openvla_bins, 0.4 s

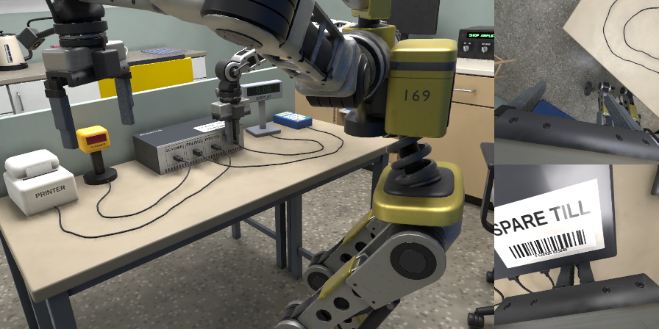R -43 -75 1251, 5 93 37, 78 -27 56, 10. L -221 -56 620, 5 93 37, 42 -36 83, 110. Base. Camera 443, -5 -93 -37

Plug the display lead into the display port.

128 128 128 128 128 128 95 128 128 128 128 128 128 255 128 128 128
